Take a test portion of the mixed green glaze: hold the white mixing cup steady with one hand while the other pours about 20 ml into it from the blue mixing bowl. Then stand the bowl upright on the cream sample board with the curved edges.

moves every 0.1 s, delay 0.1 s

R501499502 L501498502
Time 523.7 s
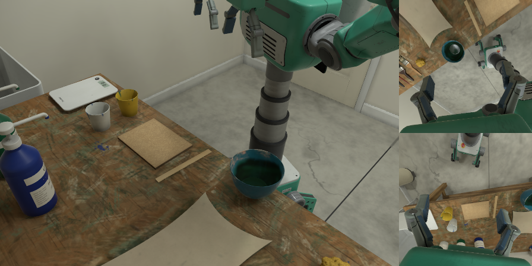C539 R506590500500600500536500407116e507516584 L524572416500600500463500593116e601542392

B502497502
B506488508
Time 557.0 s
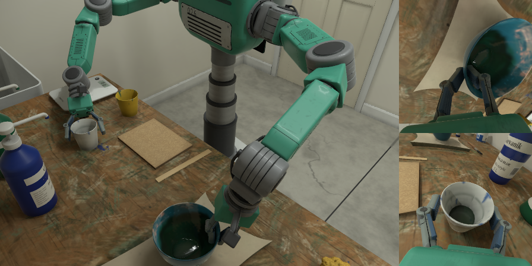C539 R413659446529540413405500469090e405601571 L510650349469595502405469504004e576585417

hold
hold
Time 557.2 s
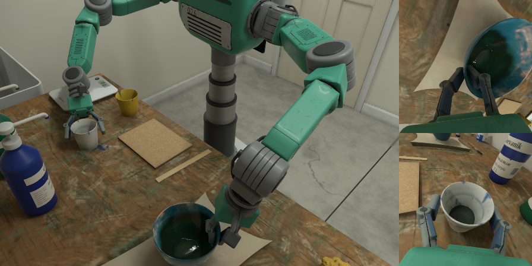C539 R413659446529540413405500469090e405601571 L510650349469595502405469504005e576585417

hold
L500497503
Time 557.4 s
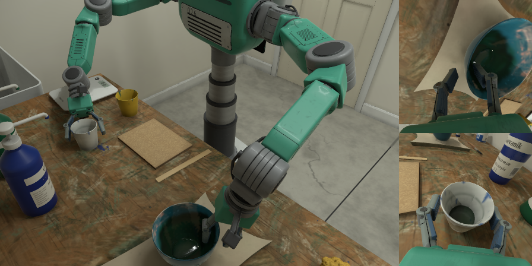C539 R413659446529540413405500469090e405601571 L510651349469595502405469504042e576585417

hold
R498493508 L503490502
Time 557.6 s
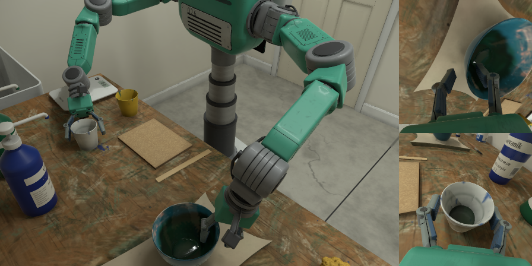C539 R413659446529540413405500469090e405601571 L510650349469595502405469504042e576585417

R496486516 L506482502
R493477523 L508472502
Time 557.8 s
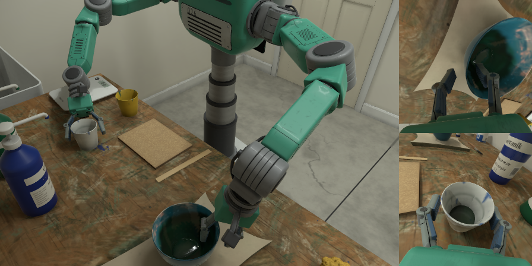C539 R412658448529541413405500469090e403599574 L511649348469595502405469503042e577584418

R492472527 L509468503
R491468526 L510465502
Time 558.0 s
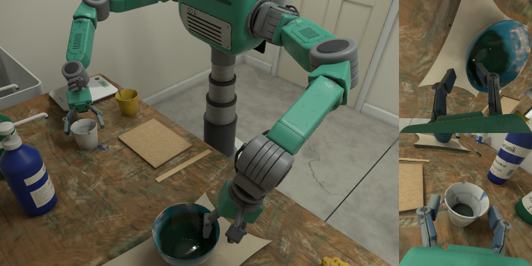C539 R411653452528540413405500469090e399594579 L513643348469595502405469503042e579582418

R493466523500500500500 L511466502
R495466519 L511468502
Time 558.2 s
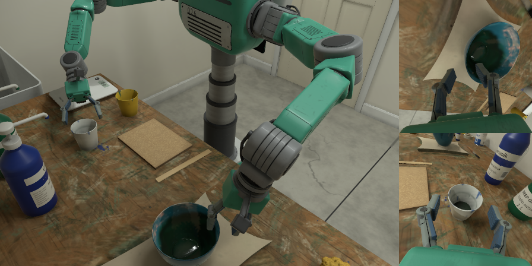C539 R409646458528540413405500469090e397588584 L515636349469595502405469504042e581580419

R496469516 L510471502
R496472513e499480509 L508475501
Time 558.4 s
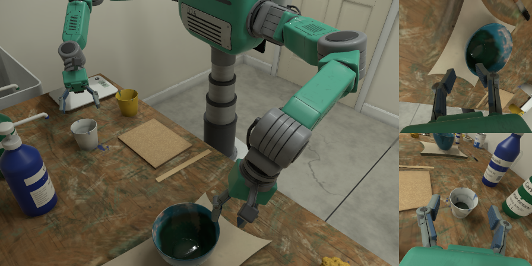C539 R408640461528540413405500469090e396582588 L517630349469595502405469504042e582578419

R497476511e500484507 L506478501
R498484508e501489503 L504485502
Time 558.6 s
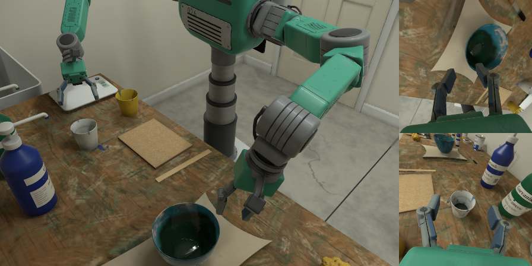C539 R407634464528540413405500469090e396579590 L518625348469595502405469503042e582577419

Re502495498
hold
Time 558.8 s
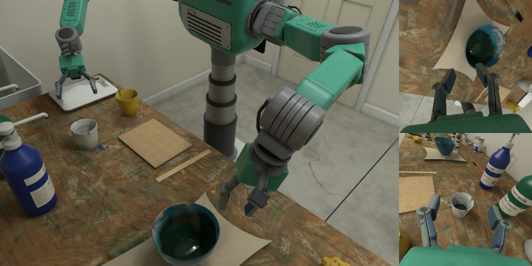C539 R407632465528540413405500469090e396578591 L519623348469595502405469504042e582576420

hold
hold
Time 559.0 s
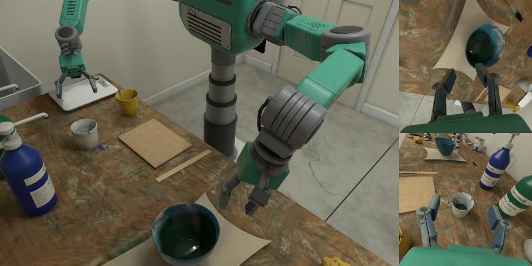C539 R407632465528541413405500469090e396577591 L519623348469595502405469503042e582576420

hold
hold
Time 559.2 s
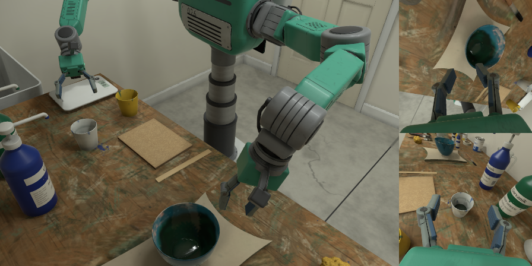C539 R407632465528540413405500469090e396577591 L519623348469595502405469503042e582576420

hold
hold
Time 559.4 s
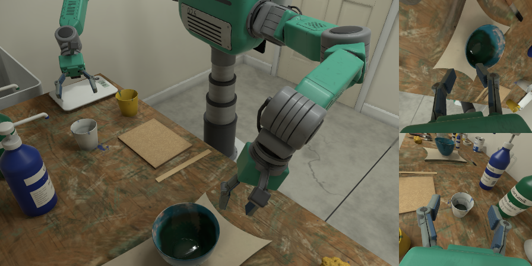C539 R407632465528540413405500469090e396577591 L519623348469595502405469504042e582576420

hold
hold
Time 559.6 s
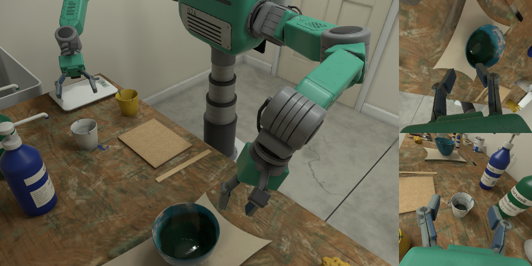C539 R407632465528540413405500469090e396577591 L519623348469595502405469504042e582576420

hold
hold
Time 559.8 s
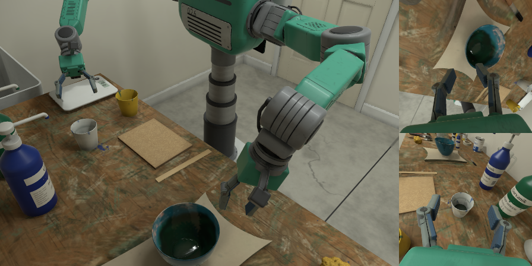C539 R407632465528540413405500469090e396577591 L519623348469595502405469504042e582576420

hold
hold
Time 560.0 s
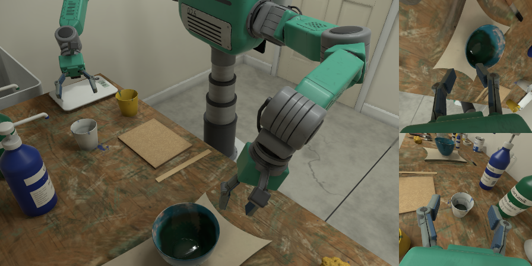C539 R407632465528540413405500469090e396577591 L519623348469595502405469504042e582576420

hold
hold
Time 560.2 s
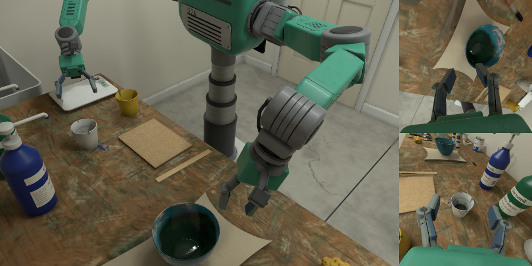C539 R407632465528540413405500469090e396577591 L519623348469595502405469504042e582576420

hold
hold
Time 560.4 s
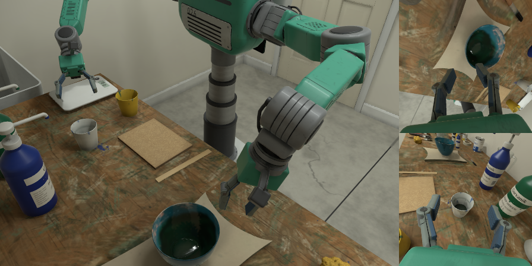C539 R407632465528540413405500469090e396577591 L519623348469595502405469504042e582576420

hold
hold
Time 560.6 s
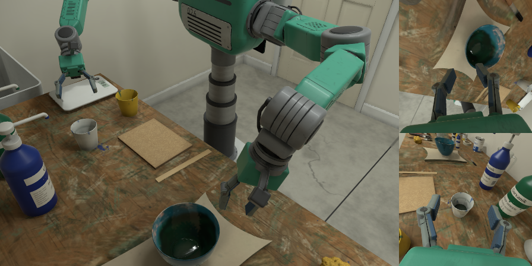C539 R407632465528540413405500469090e396577591 L519623348469595502405469503042e582576420

hold
hold
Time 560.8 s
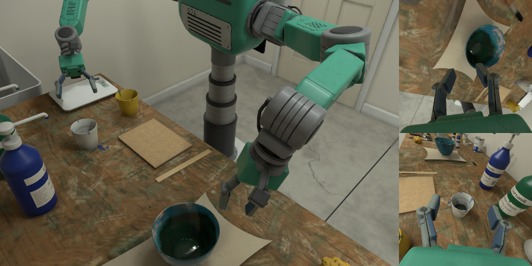C539 R407632465528540413405500469090e396577591 L519623348469595502405469503042e582576420

hold
hold
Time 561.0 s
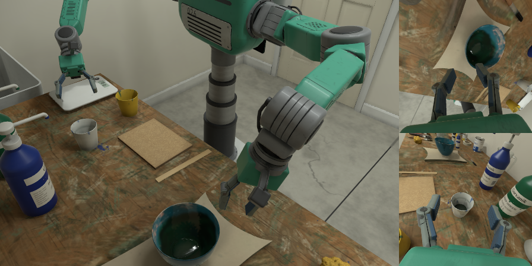C539 R407632465528540413405500469090e396577591 L519623348469595502405469503042e582576420

hold
hold
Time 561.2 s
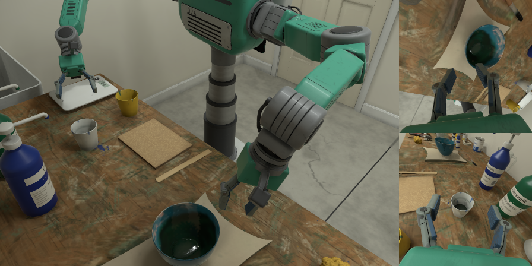C539 R407632465528540413405500469090e396577591 L519623348469595502405469503042e582576420

hold
hold
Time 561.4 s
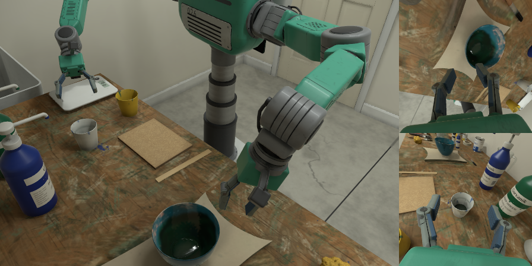C539 R407632465528540413405500469090e396577591 L519623348469595502405469503042e582576420

hold
hold
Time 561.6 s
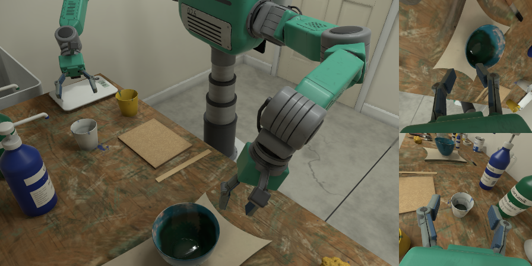C539 R407632465528540413405500469090e396577591 L519623348469595502405469503042e582576420

hold
hold
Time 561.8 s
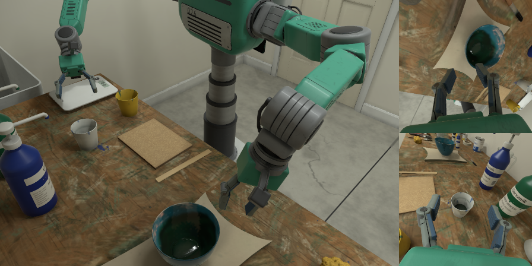C539 R407632465528540413405500469090e396577591 L519623348469595502405469504042e582576420

done
